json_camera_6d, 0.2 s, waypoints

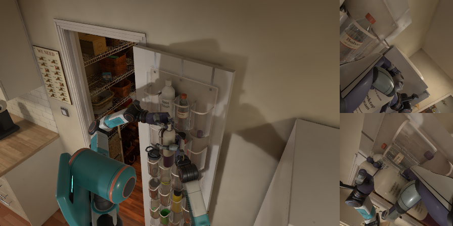R -21 126 1105, -82 -35 45, 57 -44 69, 93, tips 15 -10 122, 21 103 119, 4 105 123, -12 106 119, -28 102 98. L -2 57 1041, 49 49 -72, -87 26 -42, 15, tips 15 -30 122, 23 -60 122, 5 -60 122, -8 -28 65, -17 -31 57. Camera 2395, 2 -83 -55
{"right": {"position": [-0.021, 0.126, 1.105], "rotation": [0.043, -0.824, -0.566, 0.570, -0.445, 0.691], "gripper": 0.093, "thumb": [0.015, -0.010, 0.122], "index": [0.021, 0.103, 0.119], "middle": [0.004, 0.105, 0.123], "ring": [-0.012, 0.106, 0.119], "little": [-0.028, 0.102, 0.098]}, "left": {"position": [-0.002, 0.057, 1.041], "rotation": [0.023, -0.830, -0.557, -0.871, 0.257, -0.418], "gripper": 0.015, "thumb": [0.015, -0.030, 0.122], "index": [0.023, -0.060, 0.122], "middle": [0.005, -0.060, 0.122], "ring": [-0.008, -0.028, 0.065], "little": [-0.017, -0.031, 0.057]}}

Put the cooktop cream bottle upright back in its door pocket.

{"right": {"position": [-0.013, 0.129, 1.100], "rotation": [0.043, -0.824, -0.566, 0.571, -0.445, 0.690], "gripper": 0.093, "thumb": [0.015, -0.010, 0.122], "index": [0.021, 0.104, 0.119], "middle": [0.004, 0.105, 0.123], "ring": [-0.012, 0.105, 0.119], "little": [-0.028, 0.102, 0.099]}, "left": {"position": [-0.002, 0.057, 1.041], "rotation": [0.023, -0.830, -0.557, -0.872, 0.256, -0.417], "gripper": 0.000, "thumb": [0.017, -0.051, 0.114], "index": [0.022, -0.051, 0.121], "middle": [0.006, -0.050, 0.118], "ring": [-0.008, -0.028, 0.064], "little": [-0.016, -0.031, 0.058]}}
